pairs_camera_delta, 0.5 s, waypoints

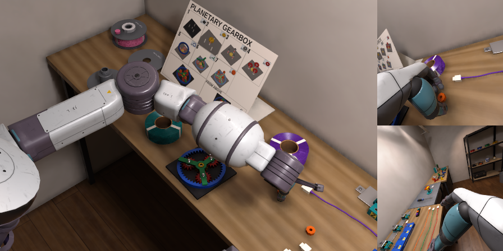R 215 366 854, 65 12 75, 54 62 -57, 119, tips 21 -14 152, 30 130 154, 6 130 155. L 279 187 1368, 0 69 73, -25 70 -66, 40, tips 21 -28 153, 34 -88 155, 9 -89 155. Base. Camera 1143, 0 -69 -72

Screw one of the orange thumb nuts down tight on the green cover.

R: position x=+0 y=+0 z=+0 thumb thumb_x=+0 thumb_y=+0 thumb_z=+0 middle middle_x=+0 middle_y=+0 middle_z=+0 | L: position x=+0 y=+3 z=+3 grip=+1 thumb thumb_x=+0 thumb_y=+0 thumb_z=+0 index index_x=+0 index_y=+0 index_z=+0 middle middle_x=+1 middle_y=+0 middle_z=+0 | base forward=+0 left=+0 turn_left=+0.0
